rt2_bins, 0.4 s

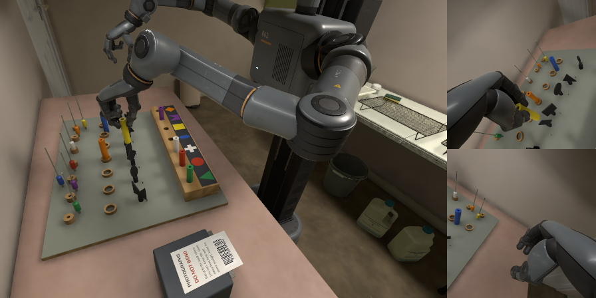R 558 -368 1021, 0 1 -100, 99 -10 0, 34, tips 16 21 123, 26 72 124, 6 73 125, -13 40 67. L 605 36 982, 2 0 -100, -86 52 -1, 7, tips 17 -33 123, 24 -56 124, 6 -57 124, -13 -41 59. Base. Camera 621 606 1315, -40 -69 -60, -90 43 10

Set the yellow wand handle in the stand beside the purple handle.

0 128 128 128 128 128 128 162 128 128 128 128 128 128 128 128 128 128 128 128 71 81 128 126 127 127 255 129 121 122 128 133 125 128 133 125 128 127 127 128 128 128
